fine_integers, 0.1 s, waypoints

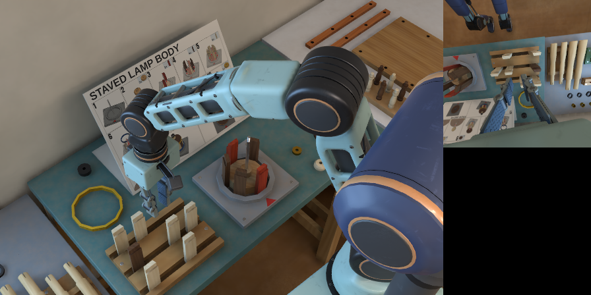R 417 217 1027, 0 0 -100, -22 98 0, 24. Base. Camera -162 518 2028, 48 -39 -78, -62 -78 1
41692,21690,102669,-3450,31209,45,2413,0,0,0

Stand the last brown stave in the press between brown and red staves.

41770,24515,99932,6938,30634,15,2414,-3,12,0
